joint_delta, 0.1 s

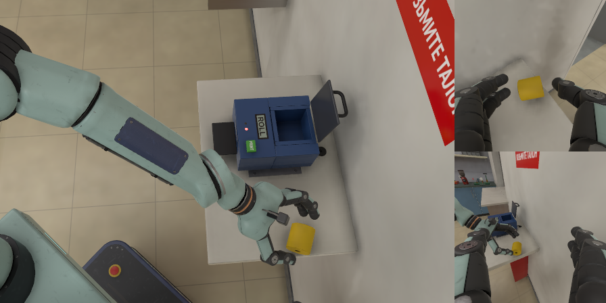R joints 69 -20 6 137 52 80 -62, 420 -423 299, 89 31 -33, 31 -95 -3, 152, tips 0 -92 177, 15 90 178, -15 90 178. L joints -28 48 13 105 119 1 -75, 549 -282 86, 28 -68 -67, -95 -27 -13, 84, tips 0 54 177, 15 -52 178, -15 -52 178. Torso joints 502. Camera 322 -230 887, 32 22 -92, 64 -76 4

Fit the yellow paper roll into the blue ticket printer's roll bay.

R500500501500500499500500 L493500492503500506500501t500500500i500500500m500500500
